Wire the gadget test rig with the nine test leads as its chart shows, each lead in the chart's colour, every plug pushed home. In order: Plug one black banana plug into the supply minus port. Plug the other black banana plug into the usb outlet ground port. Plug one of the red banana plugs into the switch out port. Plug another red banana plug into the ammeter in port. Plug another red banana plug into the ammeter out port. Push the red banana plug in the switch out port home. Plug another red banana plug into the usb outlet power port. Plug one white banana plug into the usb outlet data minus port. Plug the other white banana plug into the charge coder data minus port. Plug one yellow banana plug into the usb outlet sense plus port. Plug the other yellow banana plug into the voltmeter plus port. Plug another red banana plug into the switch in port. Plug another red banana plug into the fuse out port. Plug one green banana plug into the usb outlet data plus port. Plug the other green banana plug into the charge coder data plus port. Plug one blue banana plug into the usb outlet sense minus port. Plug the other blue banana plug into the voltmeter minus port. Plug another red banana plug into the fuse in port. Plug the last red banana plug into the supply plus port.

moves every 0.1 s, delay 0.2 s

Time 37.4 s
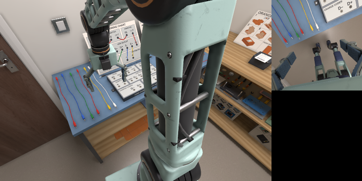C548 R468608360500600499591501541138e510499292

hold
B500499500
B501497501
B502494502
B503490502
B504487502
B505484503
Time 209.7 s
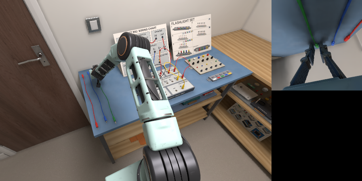C548 R425663446467560573409500458018e498559356

hold
hold
R500502500500500500483
hold
hold
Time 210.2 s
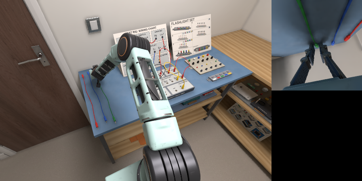C548 R425663447467560573409500458017e498560357

hold
hold
hold
hold
hold
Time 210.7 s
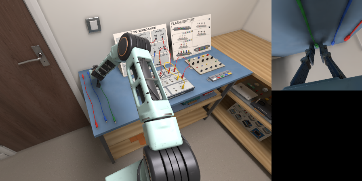C548 R425663446466559573409500458014e498560357

hold
hold
R501497500
R503491500499501500500
R507481499497504501500
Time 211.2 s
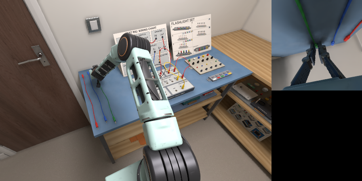C548 R425663446466559573409500458010e498560357

R513474497495508503500
R523472494492514505500
R532473493489519507500
R538473491488523509500e505464481
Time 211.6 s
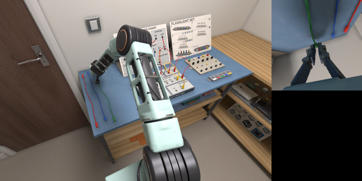C548 R428656446469562572407496464010e498552354

R543473491487526510500e510467482
R546473490486528511500e517470483
R547473489486528513500
R547473488487528514500
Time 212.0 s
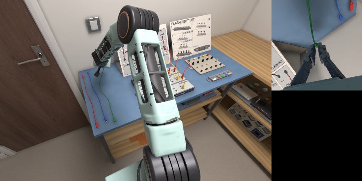C548 R447642442486572568403477504010e501536346

R549471489487529514500
R549470489487529515500
R551470488488530517500
R552469487489530518500
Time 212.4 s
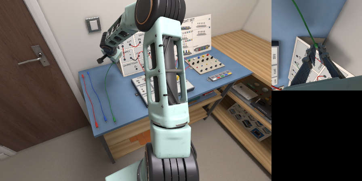C548 R467630437496582557421463548010e514525339

R553468487489531519500
R554468487489532520500
R554469488491532520500e534489477
R554472487492531520500
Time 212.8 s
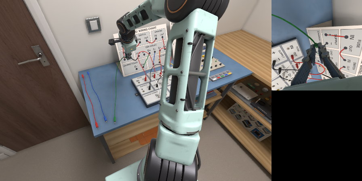C548 R490616431495589545464457583010e529517330

R555477487493532521500
R555484488495533522500
R555491488496532522500
R554498488498531521500
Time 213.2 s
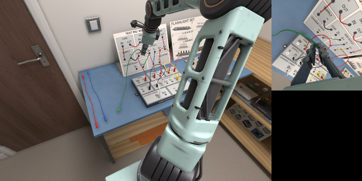C548 R514604426486591539520464591010e543512319

R555502488499531520500
R554508488499528518500
R552515488500526516500
R540527491500521513500
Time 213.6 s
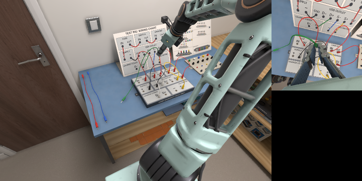C548 R538603421478586546569481570010e553510308

R528537493501516510500
R515548496501511507500
R505552497501508504500
R501550494500505502500
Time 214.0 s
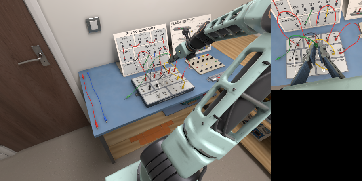C548 R554617417476581553588495547010e563514304

R501545490500503501500
R502536489500501501500
R502528489
R502520491
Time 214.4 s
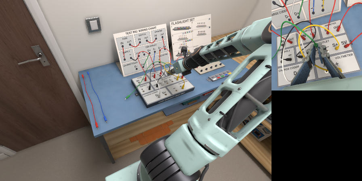C548 R555638414477580555591499541010e573523309

R501512494
R500506497
hold
hold
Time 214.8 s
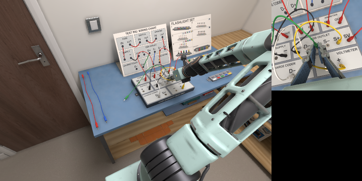C548 R556646411476580555591499541010e578528309

hold
hold
R500501501
R500503501500500501500
R500505500
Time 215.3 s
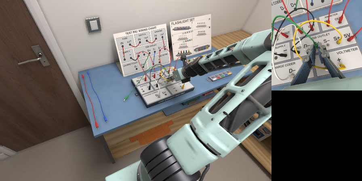C548 R555646411476580554591499541010e578528310

R500506500500500501500
R499508500
R500510500499500500500
R500511500
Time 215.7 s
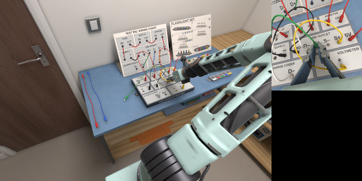C548 R555648411475580554591500541010e579530310

R501514499498500499500
R501513499
R501514499
R501512499498500500500
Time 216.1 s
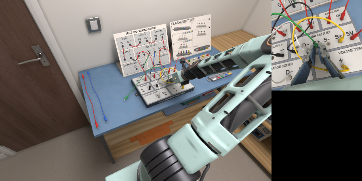C548 R555651411475581554591500541010e580532312

hold
hold
hold
hold
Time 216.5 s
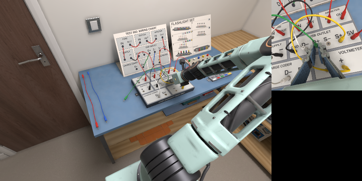C548 R556653412475580554591500541010e581533313

hold
hold
hold
hold
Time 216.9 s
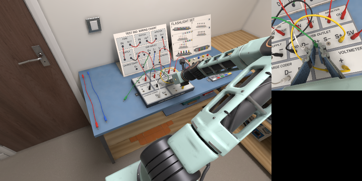C548 R556653412475580554591500541010e581533313

hold
R501506499
R501502499
R501500499
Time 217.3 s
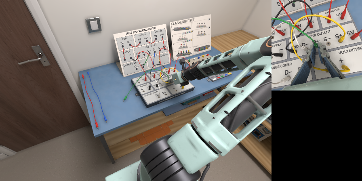C548 R556653412475580554591500541010e581533313

R501499499498500499510
hold
R500499500500500500500
hold
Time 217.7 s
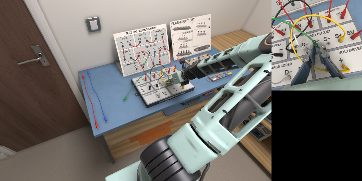C548 R556652411476582552591501541014e579532313

R500500499
R500496497
R502490493
R506479487
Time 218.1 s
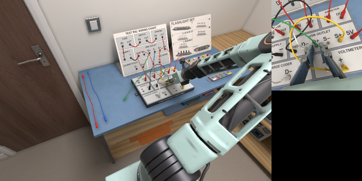C548 R556652411476582552591501541021e579532313

R509468482
R509456478499500500500
R510448477
R508442480497501501500
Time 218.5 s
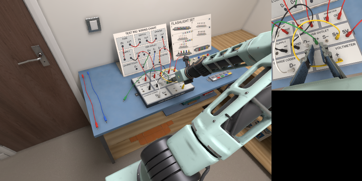C548 R557645406476582553591500541021e578525304

R503441484494502503497
R490446488491503504500
R476453489488504504500
R463467487483506505500
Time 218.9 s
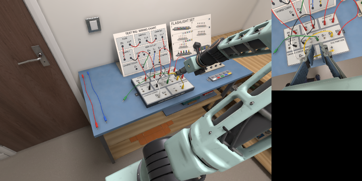C548 R561619397476584550592503539017e566511289

R452482485479507506500
R447495483476509505500
R446504482474511505500e494504524
R445512482473511504500
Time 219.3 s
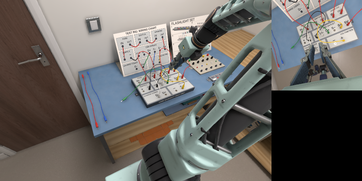C548 R546603390473591530594518529017e548503290

R445518481472511503500
R445522483472511502500
R447523486472512501500
R453523498473511499500
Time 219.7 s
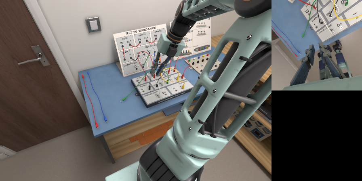C548 R522608382471596496596529503017e546506303

R458523511473510498500
R465523526474510497500
R473522536477509497500
R478525536481507497500
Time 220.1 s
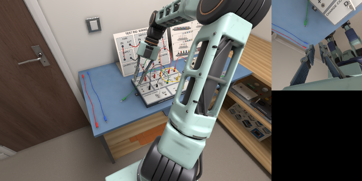C548 R501618381469587461594523475017e544521330

R482531532485505497500
R486537524488504497500
R492542515491503498500
R497540507495502499500
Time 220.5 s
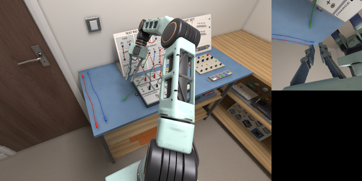C548 R491629395468573439592507461017e533552356

R500530503498501499500
R501517502500501500500
R500507501
hold
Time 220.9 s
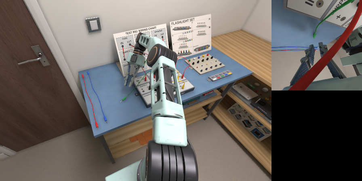C548 R488645399469567433591500458017e525575362

R500499501500500500500
hold
hold
hold
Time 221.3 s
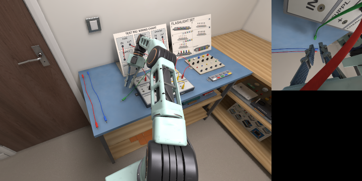C548 R488647399468567433590500457017e525576363

hold
R499505497501503499500
R497510491503507498500e521475495
R494516484504512498500e530463489
R491521479505516497500e531460486
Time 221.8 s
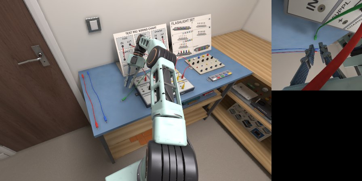C548 R488648399468567433590500457017e526575362

R491523479505516498500e525467487
R491523482504513499500e518479490
R494518489502508499500
R496512494501504499500
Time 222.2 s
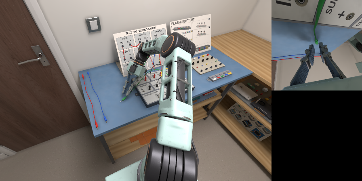C548 R485656392459572444580499440018e538560357

R498507498
R500503499500500500482
hold
hold
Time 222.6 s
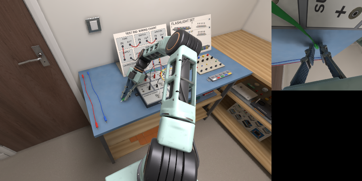C548 R482663388454574451574500432017e540558356

R500503499500500500500
hold
hold
hold
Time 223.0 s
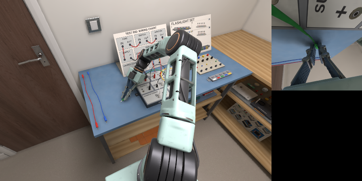C548 R482663387454574451573500432011e540558356

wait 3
R500497499
R501490499
R504475500503499500500
R508461500506498501500
R513449500509496502500
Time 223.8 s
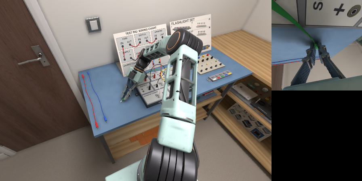C548 R482661387454574451573500432010e540556355

R519442500513494502500
R526440500517492503500e516450458
R531442499520490503500e517452451
R536449498524488502500e513454445
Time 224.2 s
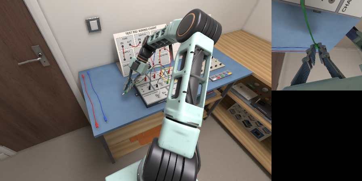C548 R488640387455580460577512437010e544537344

R538455498527487501500e509457441
R541463498528486499500e504463440
R542471498528485498500
R541479499528484496500
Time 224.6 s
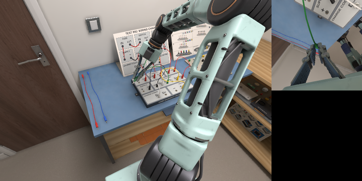C548 R501619387457588481584532456010e550516319

R541485499529485495500
R542489498529485493500
R543492498528485491500
R543497498527486490500
